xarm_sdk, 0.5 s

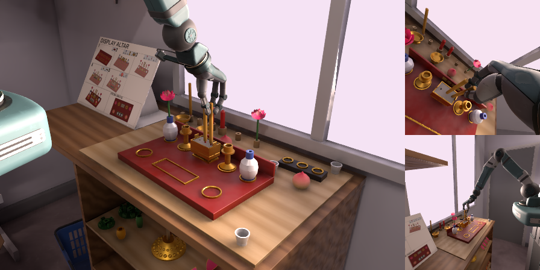R 574 -160 187, 0 0 -100, 95 -32 0, 3, tips 15 35 124, 24 53 126, 7 54 125. Base. Camera -196 -553 509, 80 43 -42, 48 -88 1
arm.set_servo_cartesian([573.7, -160.0, 186.7, 179.9, 0.1, 71.2])
arm.set_gripper_position(29)
arm.move_thumb(14.9, 35.4, 124.3)
arm.move_index(23.8, 53.3, 125.6)
arm.move_middle(6.7, 53.9, 125.2)
base.move(0.0, 0.0, 0.0)

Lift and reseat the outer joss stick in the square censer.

arm.set_servo_cartesian([573.3, -160.3, 219.2, 179.9, 0.0, 71.2])
arm.set_gripper_position(0)
arm.move_thumb(15.9, 40.8, 123.4)
arm.move_index(23.8, 49.8, 125.1)
arm.move_middle(6.7, 50.7, 125.3)
